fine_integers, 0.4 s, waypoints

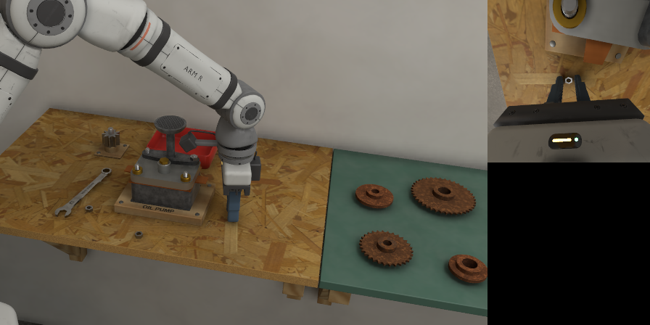R 489 -344 15, -1 0 -100, 91 41 0, 22. Camera -359 -632 685, 81 26 -53, 34 -94 6
48854,-34390,1523,-17031,-26341,40,2155

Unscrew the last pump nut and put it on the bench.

48861,-34252,3697,-20970,-23197,-37,2155
